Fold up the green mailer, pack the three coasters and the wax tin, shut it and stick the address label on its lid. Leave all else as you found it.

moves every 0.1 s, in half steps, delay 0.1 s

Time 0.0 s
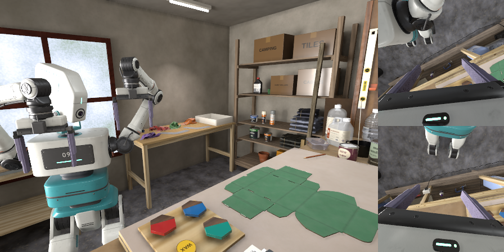C513 R380570410500600500595500530128e308516426 L438550467500600500595500530128e450518532

hold
R500496500 L500496500
R500484500e500484500 L500484500e500484500
R500468500e500466500 L500468500e500466500
R500456500e500456500 L500456500e500456500
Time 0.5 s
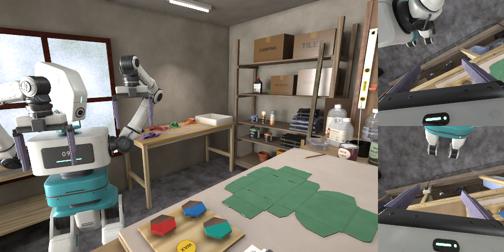C513 R380568410500600500595500530128e308515426 L438547467500600500595500530128e450517532

R500448500e503456501 L500448500e498454496
R500450500e503458501 L500450500e498456496
R500458500e500460500 L500458500e500460500
R500460500e500460500 L500460500e500460500
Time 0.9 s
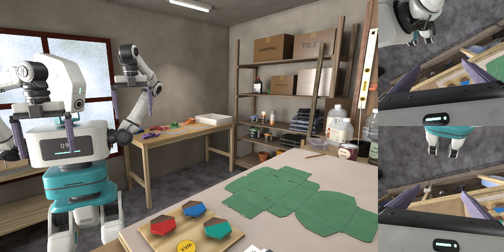C513 R380557410500600500595500530128e308506426 L438536467500600500595500530128e449507531

R500460500e500460500 L500460500e500460500
R500460500e500460500 L500460500e500460500
R500462500e500460500 L500462500e500460500
R500468500e497460499 L500468500e502462504
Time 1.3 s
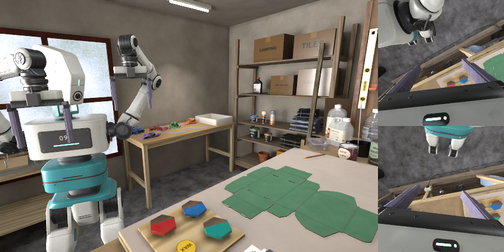C513 R380548410500600500595500530128e308497426 L438527467500600500595500530128e449499531

R501482502e496468497 L500482500e504472505
hold
hold
R499500498
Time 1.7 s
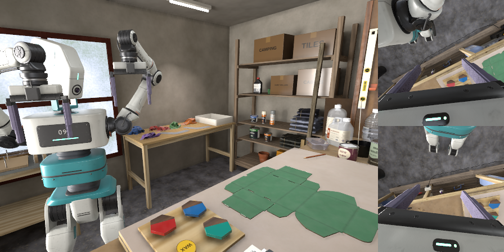C513 R380545410500600500595500530128e308491426 L438524467500600500595500530128e450493532

hold
hold
B500500501
B500500506
B500500512
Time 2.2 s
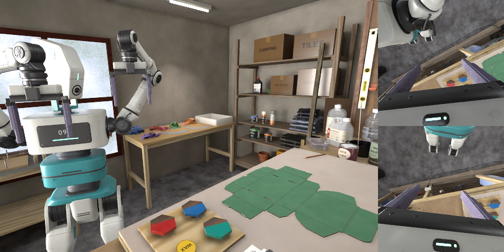C513 R380545410500600500595500530128e308491426 L439524467500600500595500530128e450493532

B500500519
B500500525
B500500532
B500500537
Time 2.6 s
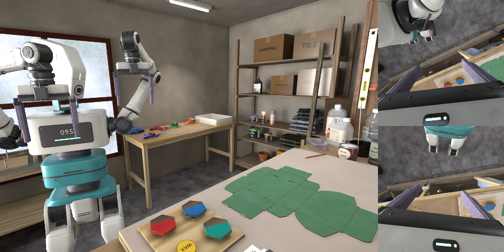C513 R386545412500600500593500537128e312491424 L440524473500600500593500536128e448493537

L501500502 B500500543
R501500502 B500500548
B500500554
B500500559
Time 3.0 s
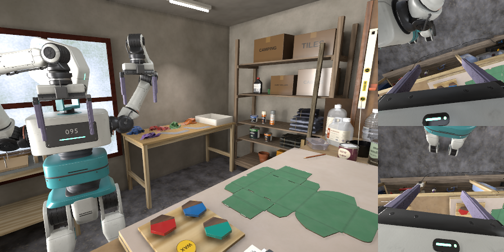C513 R397545418500600500587500549128e322491419 L443524485500600500587500549128e442493550

B500500563
B500500567
B500500571
R503498501 B500500574
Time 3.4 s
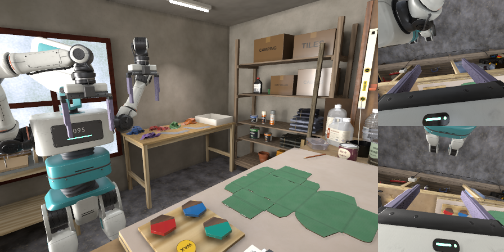C513 R412545429500600500576500565128e338491415 L444524504500600500576500565128e431493566

B500500577
B500500579
B500500581
B500500583
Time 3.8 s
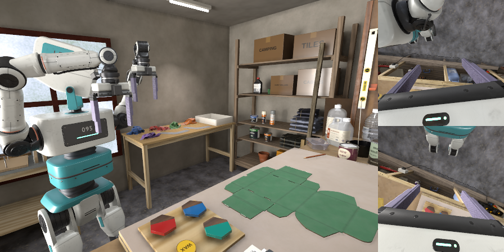C513 R427545445500600500558500581128e358491415 L440524526500600499559500581128e413493583

B500500584
B500500584
L498500501 B500500584
B500500584
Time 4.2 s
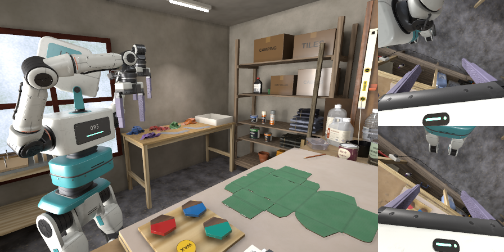C513 R438545467500600500536500593128e379491419 L430524547500600500536500593128e389493596

B500500583
B500500581
B500500579
L500498500 B500500576
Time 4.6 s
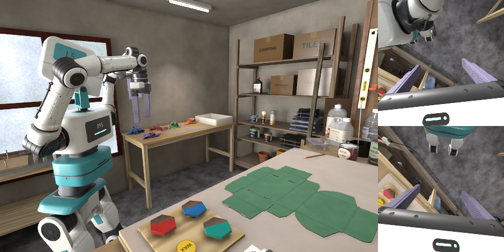C513 R444545490500600500511500599128e398491429 L415524566500600500511500599128e363493602

B500500573
B500500570
B500500566
R499500498 B500500562
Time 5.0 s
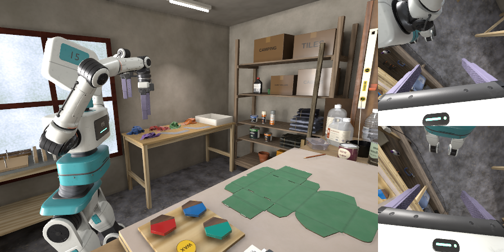C513 R443545510500600500489500599128e412491441 L399524578501600500489500599128e340493603

B500500558
B500500553
L502500499 B500500547
B500500541
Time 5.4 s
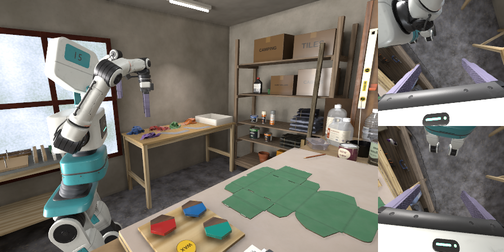C513 R440545526500600500472500596128e421491453 L384524585501600500472500596128e321493599

B500500536
B500500530
B500500524
R502500499 B500500517
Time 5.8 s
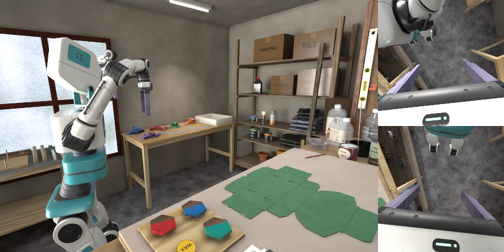C513 R436545535500600500462500593128e426491461 L375524588501600500463500593128e310493595

L502500499 B500500511
R501500497
B503500501
R500500500 B509500500
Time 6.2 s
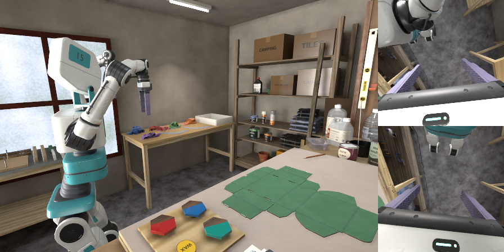C513 R436545537500600500460500592128e428491463 L373524589501600500460500592128e307493593

B516500500
B524500500
B531500500
B537500500
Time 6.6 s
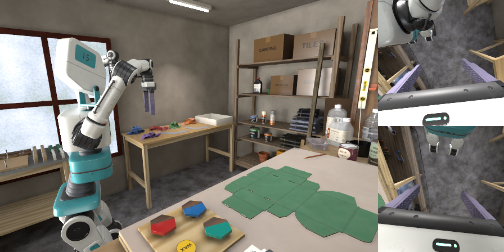C513 R443544540500600500460500592128e433491466 L380524592501600500460500592128e313493596

B542500499
B548500499
B553500500
B558500500
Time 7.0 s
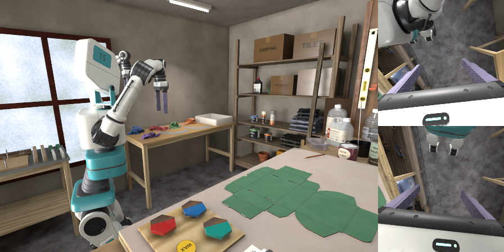C513 R461545548500600500460500592128e450491473 L398524600501600500460500592128e330493603

B561500500
B565500500
B567500500
B570500500
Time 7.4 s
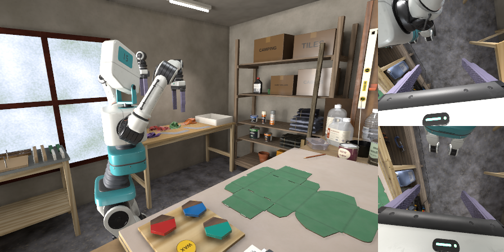C513 R486545559500600500460500592128e475491484 L423524611501600500460500592128e354493614

B571500500
B572500499
B571500499
B571500500
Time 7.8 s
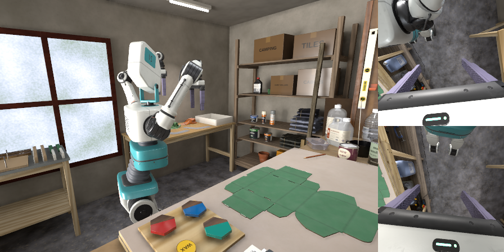C513 R515545571500600500460500592128e503491496 L453524623500600500460500592128e383493626

B569500500
B567500500
B564500500
B561500500
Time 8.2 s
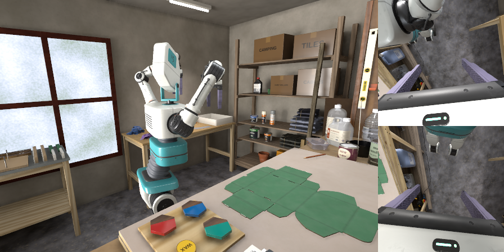C513 R543545583500600500460500592128e531491508 L480524635500600500460500592128e411493639

B557500500
B552500500
B547500499
B542500499
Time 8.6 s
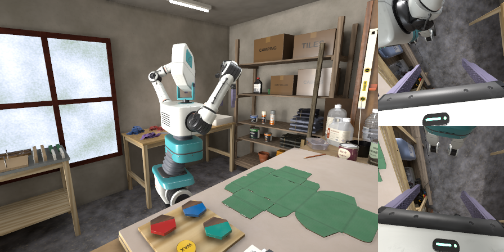C513 R565545593500600500460500592128e554491518 L503524645500600500460500592128e434493649

B536500500
B529500500
B522500500
B515500500
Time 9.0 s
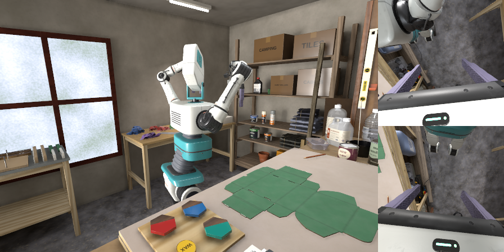C513 R579545599500600500460500592128e569491525 L517524651500600500461500592128e449493655

B508500500
B502500499
B500500494
B500500486
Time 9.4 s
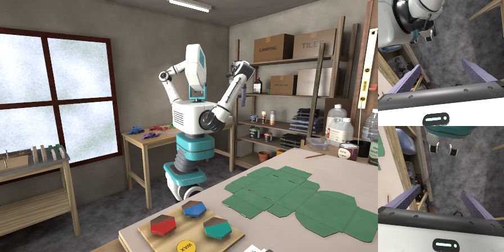C513 R582545600500600500461500592128e573491526 L519524652500600500461500592128e453493657

B500500477
B500500469
R501500497 B501500462
B501500456
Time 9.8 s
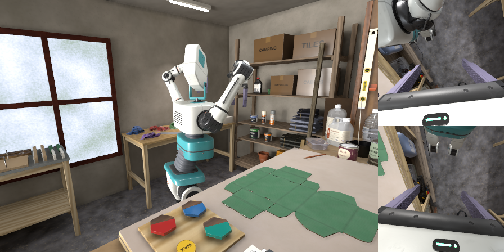C513 R584545593500600500468500595128e570491521 L526524650500600500468500595128e459493659

L502500499 B500500449
L502500499 B500500443
B500500437
L502500499 B500500433
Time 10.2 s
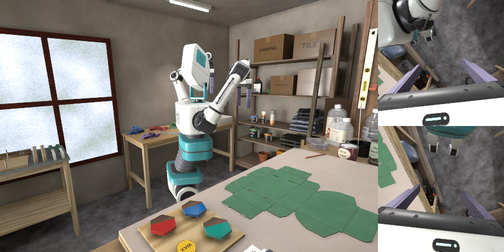C513 R588545578500600500483500599128e564491510 L540524644500600500484500599128e475493664

B500500428
B500500424
R499500498 B500500421
B500500420
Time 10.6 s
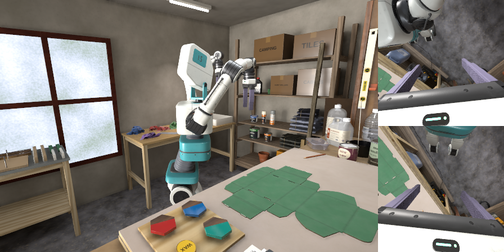C513 R590545557500600500506500600128e551491497 L558524632500600500506500600128e498493666

B500500419
B500500418
B500500417
B500500418
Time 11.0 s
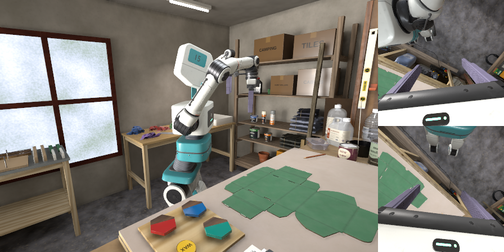C513 R585545534500600500530500595128e533491485 L573524615500600500531500595128e523493663

B500500421
B500500423
B500500426
B500500430
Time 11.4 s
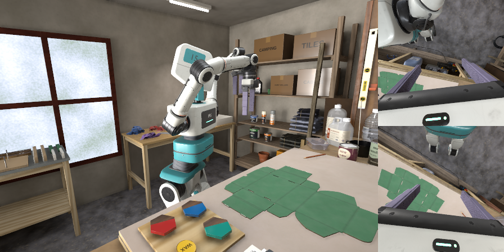C513 R576545514500600500552500585128e513491479 L584524595500600500553500585128e547493653

B500500435
B500500441
B500500446
R501500502 B500500452
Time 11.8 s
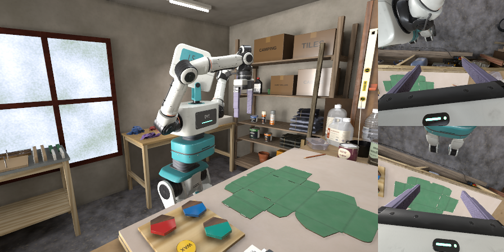C513 R565545499500600500568500573128e496491477 L588524577500600500568500573128e564493641

B500500459
B500500467
L501500502 B500500474
B500500482
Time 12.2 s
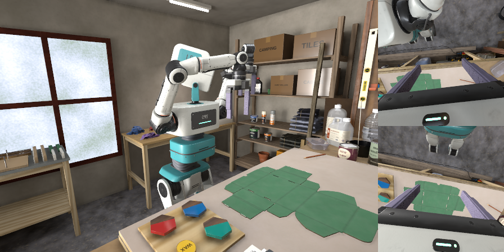C513 R558545492500600500576500565128e486491478 L589524567500600500576500565128e574493632

L499500503 B500500490
R503500501
hold
hold
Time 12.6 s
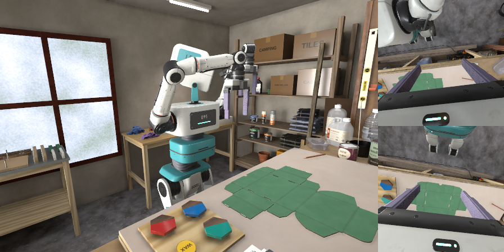C513 R556545490500600500578500563128e483491478 L589524564500600500578500563128e576493629

hold
hold
B494500501
B483500504
B477500505
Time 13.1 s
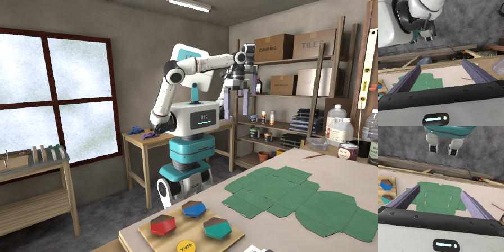C513 R556545490500600500578500563128e483491479 L589524565500600500578500563128e576493630

B482500504
hold
hold
hold
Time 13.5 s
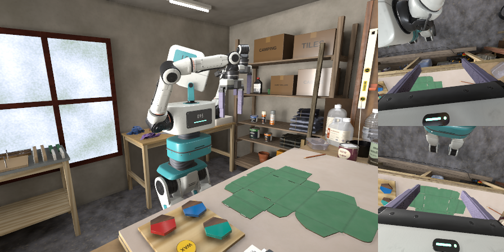C513 R551544498500600500577500564128e479491485 L584524573501600499577500564128e570493637

hold
hold
hold
hold
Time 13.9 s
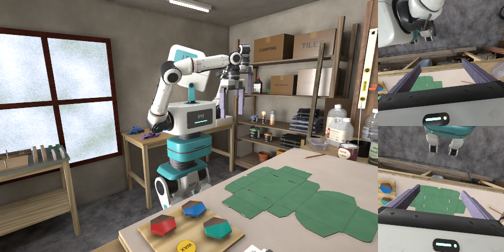C513 R552545497500600500577500564128e479491484 L585524572500600500577500564128e571493636

hold
hold
hold
R503502501
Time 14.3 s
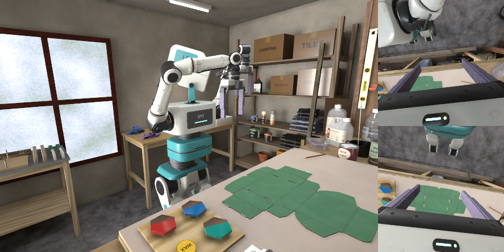C513 R552545497500600500577500564128e479491484 L585524572500600500577500564128e571493636

R506504504504504498500
R511510508509508496500
R517514512513510494500
R526518516516514492500e498504492
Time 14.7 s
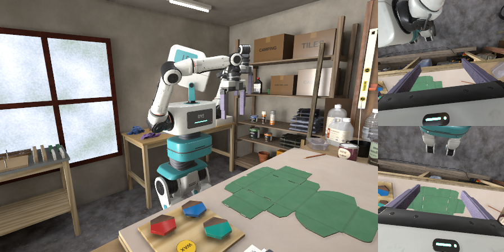C513 R554546498502600504579496561128e479492483 L585524572500600500577500564128e571493636

R532520520520518490500e497504490
R536522524523524489500e497508484
R542522526530530488500e497512479
R548522525534534488500e496514478
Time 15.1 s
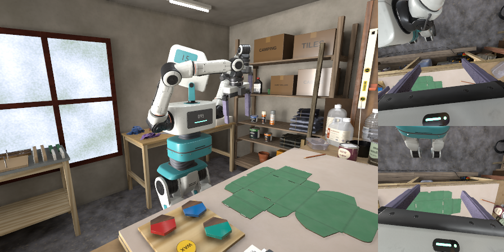C513 R561551503511598519587481546128e480493481 L585524572500600500577500564128e571493636

R555520526538540486500e495516476
R561516524541546489500e493518472
R564512518547550491500e495520471
R568510507551556491500e494522470
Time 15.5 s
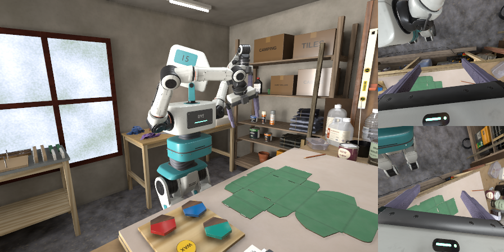C513 R573555509529587540594465508128e479496476 L585524572500600500577500564128e571493636

R573508493555564493500e491524469
R574506477556568497500e493526468
R573508458560574500500e492528466
R571518436563578502500e490530467
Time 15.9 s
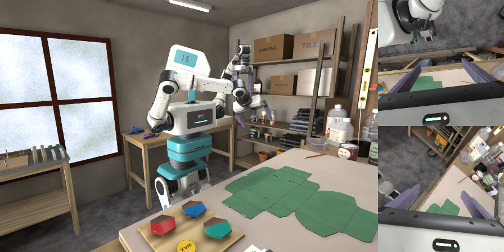C513 R589557506555566552582472450128e478501469 L585524572500600500577500564128e571493636

R563528411565584506500
R551542390564588509500
R534558370565590510500
R513578353563594511500
